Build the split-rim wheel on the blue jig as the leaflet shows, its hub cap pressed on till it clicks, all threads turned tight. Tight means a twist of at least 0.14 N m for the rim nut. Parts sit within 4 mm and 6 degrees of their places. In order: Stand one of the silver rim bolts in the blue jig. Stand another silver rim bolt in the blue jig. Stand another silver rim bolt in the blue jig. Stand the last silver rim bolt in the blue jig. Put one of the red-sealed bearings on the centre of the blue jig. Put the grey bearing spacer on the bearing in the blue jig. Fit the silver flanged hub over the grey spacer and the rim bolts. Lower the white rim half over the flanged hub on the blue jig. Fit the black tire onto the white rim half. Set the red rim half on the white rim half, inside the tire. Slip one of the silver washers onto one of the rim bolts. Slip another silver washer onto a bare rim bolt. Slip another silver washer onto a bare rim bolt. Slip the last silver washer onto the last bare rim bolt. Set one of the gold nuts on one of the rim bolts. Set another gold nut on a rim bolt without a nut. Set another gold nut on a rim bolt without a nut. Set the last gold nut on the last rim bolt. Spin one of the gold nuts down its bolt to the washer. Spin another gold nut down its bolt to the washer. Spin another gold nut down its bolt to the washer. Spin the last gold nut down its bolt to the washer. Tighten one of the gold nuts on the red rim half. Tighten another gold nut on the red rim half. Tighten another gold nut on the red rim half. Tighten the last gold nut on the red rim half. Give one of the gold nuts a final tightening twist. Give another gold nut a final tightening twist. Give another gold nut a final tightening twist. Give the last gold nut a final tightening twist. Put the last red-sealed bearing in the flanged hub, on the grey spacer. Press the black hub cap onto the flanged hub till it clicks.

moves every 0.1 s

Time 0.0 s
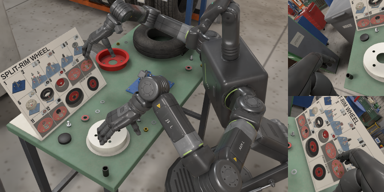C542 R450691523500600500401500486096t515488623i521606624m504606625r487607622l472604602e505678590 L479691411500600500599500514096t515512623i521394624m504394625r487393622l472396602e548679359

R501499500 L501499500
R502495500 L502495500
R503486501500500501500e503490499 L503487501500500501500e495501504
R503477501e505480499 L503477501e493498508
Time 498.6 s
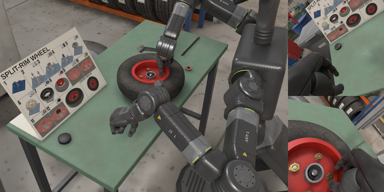C542 R518714529500600500502500600016t515529624i514575626m506544574r490540566l478539559e552638567 L483696418500600500592500462009t515471625i515435626m506457574r490460567l478461559e556671353

R501499501500481501500i500495499
R500499500500481501500i501490500
R500498501500481500500
R501498501500481500500i501494500
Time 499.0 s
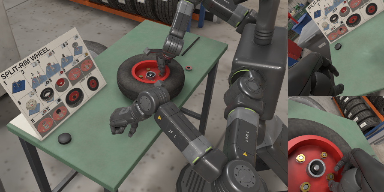C542 R517714529500600500475500597012t515529624i515568626m506543574r490540566l479539559e555637570 L483696418500600500592500462009t515471625i515435626m506457574r490460567l478461559e556671353

R501498501500483500500
R501499501500486500500
R500499501499491500500
Re503495501
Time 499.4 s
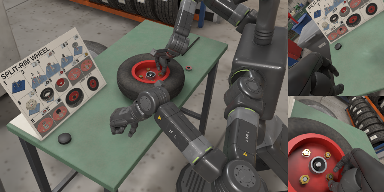C542 R517714529500600500457500590011t515529624i515565626m506543574r490540566l479539559e557636573 L483696418500600500592500462009t515471625i515435626m506457574r490460567l478461559e556671353

R500499500500499501500
R501499500
R501499501500500500500
hold
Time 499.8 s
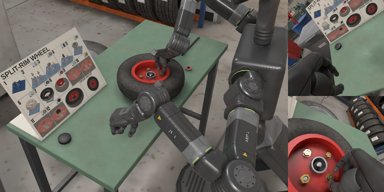C542 R517714529499600500455500589011t515529624i515565626m506543574r490540566l479539559e557634573 L483696418500600500592500462009t515471625i515435626m506457574r490460567l478461559e556672353

R501500501
hold
hold
hold
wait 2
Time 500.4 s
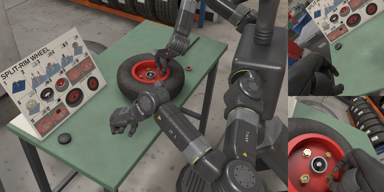C542 R517714529500600500455500589011t515529624i515565626m506543574r490540566l479539559e557635573 L483696418500600500592500462009t515471625i515435626m506457574r490460567l478461559e556672353

R501500500500505500500
R501500500500510500500
R501500500500513500500
R501500501500514500500
